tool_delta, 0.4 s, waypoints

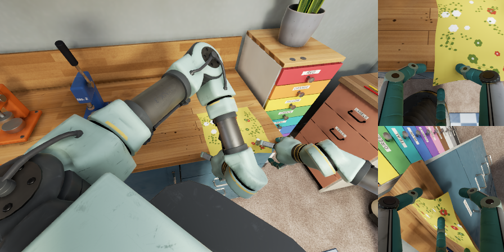R 325 552 364, -13 77 63, -77 32 -55, 82, tips 0 -49 147, 42 25 147, -42 25 147. L 105 549 312, -12 77 63, 77 -32 55, 66, tips 0 41 146, 36 -21 146, -35 -20 146. Camera 1375, 1 76 65, 100 -1 0

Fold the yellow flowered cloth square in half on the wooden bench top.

R482490516500500500474t500510499i490494499m510494499 L518510517500500500478t500492499i491505498m508505498
